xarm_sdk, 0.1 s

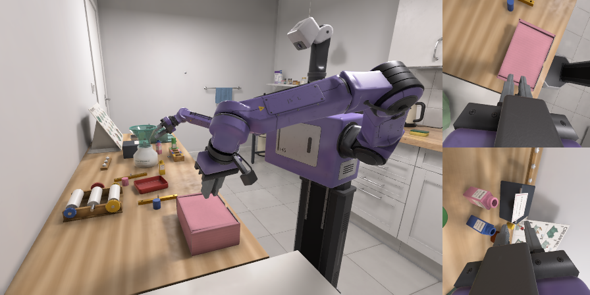R 405 -830 114, 83 -21 -51, 55 20 81, 34. L 571 99 171, -1 -43 -90, -100 2 0, 14. Base. Camera 855 575 447, -53 -80 -28, -83 55 1
right.set_servo_cartesian([405.5, -830.1, 113.5, 122.3, 16.1, 86.1])
right.set_gripper_position(310)
left.set_servo_cartesian([571.4, 99.1, 171.2, 179.9, -25.8, -91.2])
left.set_gripper_position(127)
base.move(0.0, 0.0, 0.0)

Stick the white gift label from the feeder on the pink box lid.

right.set_servo_cartesian([406.0, -830.6, 113.6, 122.3, 16.2, 85.9])
left.set_servo_cartesian([571.1, 99.1, 171.8, 179.9, -25.8, -91.2])
